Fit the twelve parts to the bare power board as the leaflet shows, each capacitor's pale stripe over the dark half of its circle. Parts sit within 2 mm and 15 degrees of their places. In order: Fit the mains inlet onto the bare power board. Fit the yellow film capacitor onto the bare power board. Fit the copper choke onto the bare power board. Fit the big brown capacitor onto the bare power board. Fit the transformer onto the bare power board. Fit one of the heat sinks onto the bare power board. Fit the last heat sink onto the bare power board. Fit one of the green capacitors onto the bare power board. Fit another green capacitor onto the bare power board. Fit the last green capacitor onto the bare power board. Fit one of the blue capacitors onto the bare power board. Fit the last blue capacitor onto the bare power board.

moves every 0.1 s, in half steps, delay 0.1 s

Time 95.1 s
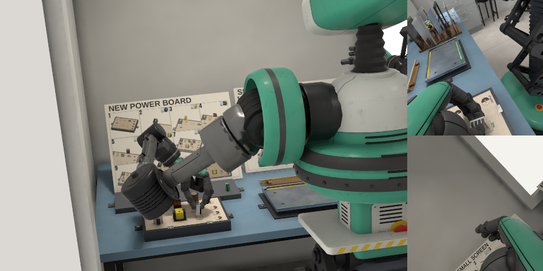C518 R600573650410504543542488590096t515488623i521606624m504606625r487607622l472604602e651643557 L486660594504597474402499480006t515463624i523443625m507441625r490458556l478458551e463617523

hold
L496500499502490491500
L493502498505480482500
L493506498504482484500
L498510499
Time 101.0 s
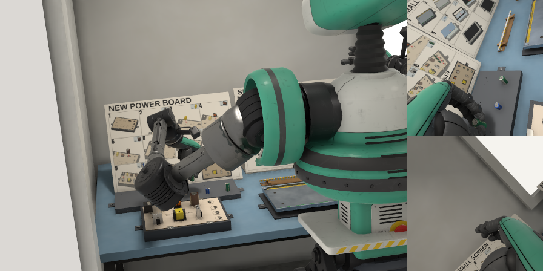C518 R600573650410504543542488590096t515488623i521606624m504606625r487607622l472604602e651643557 L482654635498600501437499423004t516464624i524445625m506445625r490459558l479460553e468619535

L545500400498588499500r499499499l500499499
L546506398498588501500
L543516403498584499500
L539528410496576499500r500498499l500499499
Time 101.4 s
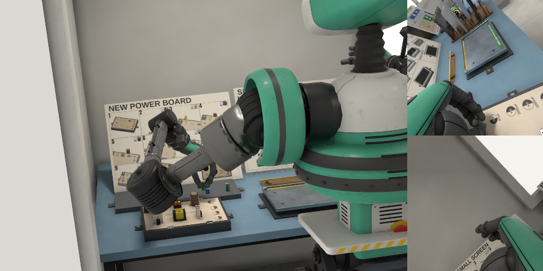C518 R600573650410504543542488590096t515488623i521606624m504606625r487607622l472604602e651643557 L492655613497600502403498478004t515464624i524445625m506445625r490459557l478459552e464617528

L533532426496562499500
L523528448498544501500
L513518472499524498500
L505508488498510499500
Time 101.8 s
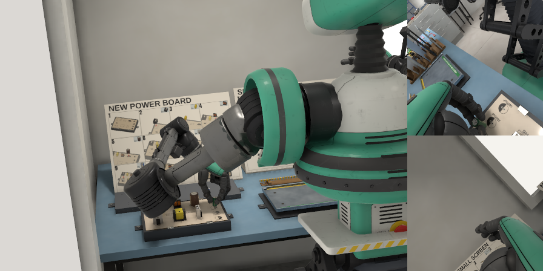C518 R600573650410504543542488590096t515488623i521606624m504606625r487607622l472604602e651643557 L498660601497600501401497514004t515464624i524445625m506445625r490457556l478458551e464618525

hold
L500500500
hold
hold
